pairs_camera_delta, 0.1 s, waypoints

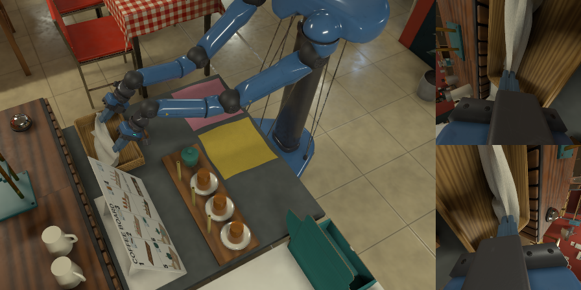R -480 -108 1622, -64 68 35, -60 -16 -78, 2. L -401 14 1536, -64 67 36, 61 16 78, 2. Base. Camera 2130, 3 -59 -81

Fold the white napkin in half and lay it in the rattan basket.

R: position x=+16 y=+0 z=+16 rotation rx=+3.0 ry=+4.6 rz=-3.3 grip=+1 | L: position x=+16 y=+1 z=+14 rotation rx=+3.2 ry=+4.3 rz=-3.1 grip=-2 | base forward=+0 left=+0 turn_left=+0.0
